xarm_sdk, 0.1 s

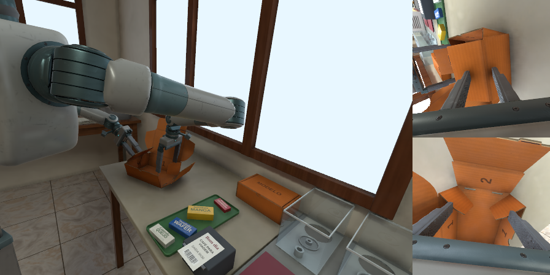R 567 -95 92, 2 17 -99, -100 5 -1, 128. L 575 112 98, -4 -80 -60, 3 60 -80, 50. Base. Camera -207 -639 556, 87 38 -31, 42 -91 7
right.set_servo_cartesian([566.5, -94.7, 91.9, -179.4, 9.7, -92.5])
right.set_gripper_position(847)
left.set_servo_cartesian([575.1, 111.6, 97.7, -126.8, 0.1, 177.0])
left.set_gripper_position(330)
base.move(0.0, 0.0, 0.0)

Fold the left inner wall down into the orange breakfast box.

right.set_servo_cartesian([564.8, -96.6, 76.1, -180.2, 8.9, -93.1])
right.set_gripper_position(635)
left.set_servo_cartesian([575.4, 111.8, 96.6, -126.8, 0.0, 177.0])
